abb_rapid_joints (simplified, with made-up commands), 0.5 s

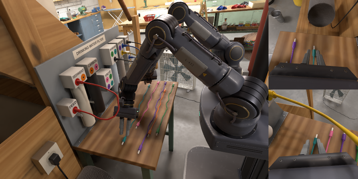R joints -26 56 -26 100 -59 39 128, 524 -243 46, 23 -52 -82, -92 -39 -1, 25. L joints -23 57 -20 92 -47 55 135, 504 238 49, 0 57 -82, 100 0 -1, 20. Torso joints 464. Base. Camera 211 716 613, 35 -78 -52, -94 -33 -12
T_ROB_R: MoveAbsJ [-26.4,55.5,-25.6,99.8,-59.1,38.7,127.9], v10, fine, tool0;
T_ROB_R: g_MoveTo 25.1;
T_ROB_L: MoveAbsJ [-22.8,57.5,-19.9,91.7,-46.8,55.3,135.2], v10, fine, tool0;
T_ROB_L: g_MoveTo 20.0;
Set_torso [464.4];
Set_base [0.0,0.0,0.0];

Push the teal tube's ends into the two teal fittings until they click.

T_ROB_R: MoveAbsJ [-25.6,56.0,-26.2,99.8,-59.2,38.2,128.1], v20, fine, tool0;
T_ROB_L: MoveAbsJ [-22.7,59.3,-20.1,89.9,-46.2,56.0,136.1], v20, fine, tool0;
